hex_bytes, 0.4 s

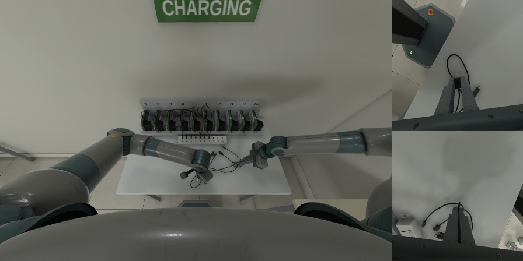R 270 753 276, -34 94 6, -18 -1 -98, 2. L 20 762 195, 1 100 0, -63 0 78, 15. Base. Head 0 56. Camera 804, 0 83 56, 100 0 0

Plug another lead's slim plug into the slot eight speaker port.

800800800800800800FFFA31A477E17EC806AD8F00800800800800800
